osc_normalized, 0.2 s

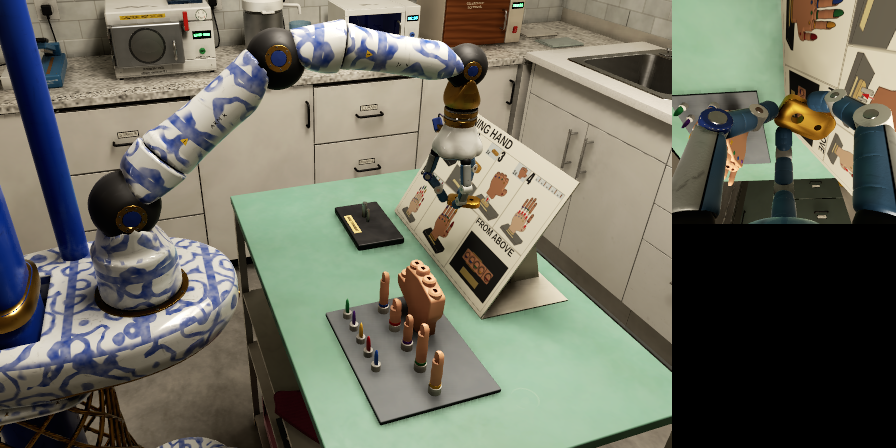R 649 -15 181, 0 -3 -100, 84 -53 2, 30, tips 0 -15 145, 29 16 146, -18 10 146. Base. Camera 133 -892 715, 26 82 -52, 95 -30 1

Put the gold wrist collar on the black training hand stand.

[-0.023, 0.230, -0.034, -0.004, -0.009, -0.422, 0.80, 0.000, 0.000, 0.000, 0.000, 0.000, 0.000, 0.000, 0.000, 0.000, 0.000, 0.000, 0.000]
